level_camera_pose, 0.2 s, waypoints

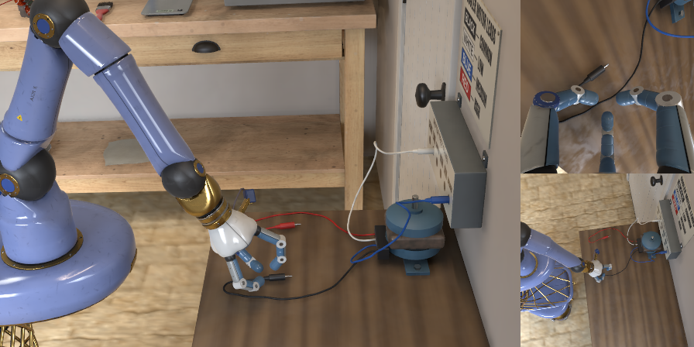R -35 843 1130, 51 86 3, 47 -25 -85, 28, tips 0 -22 133, 19 11 133, -19 11 133. Base. Camera 885, -3 49 87, 100 6 0
R491711532551586503547475415028t500500500i500500500m500500500 B500500500

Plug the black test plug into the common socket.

R492713537551586503548475416029
